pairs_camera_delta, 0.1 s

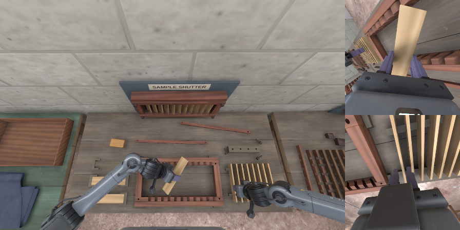R 356 399 761, 0 36 93, 100 -1 0, 23. L 12 323 754, 53 44 73, -66 -33 68, 45. Base. Head 0 69. Camera 942, 0 -36 -93

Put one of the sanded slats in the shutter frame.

R: position x=+0 y=+0 z=+0 | L: position x=+50 y=+6 z=-5 rotation rx=-2.5 ry=+0.7 rz=-7.8 grip=-10 | base forward=+0 left=+0 turn_left=+0.0
